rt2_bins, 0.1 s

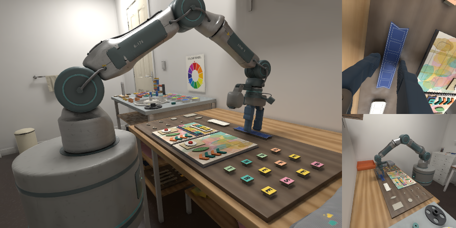R 643 112 44, -18 -5 -98, -94 -29 19, 46. Camera 186 -606 319, 17 96 -23, 98 -19 -7

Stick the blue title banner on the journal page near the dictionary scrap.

0 128 128 125 128 128 128 126
